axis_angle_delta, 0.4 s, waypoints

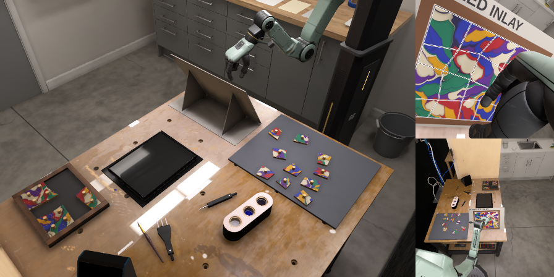R 128 570 175, 0 0 -100, 26 97 0, 17, tips 19 30 149, 20 81 150, 8 53 90, -13 48 80. Base. Camera -838 1439 1027, 58 -43 -69, -59 -81 0

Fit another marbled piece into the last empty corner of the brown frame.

position: -0.1 0.0 0.0; gripper: 1.8; thumb: 0.0 0.0 0.0; index: -0.1 0.0 0.0; middle: 0.0 0.0 0.0; ring: 0.0 0.0 0.0
base: -11.2 0.0 0.1
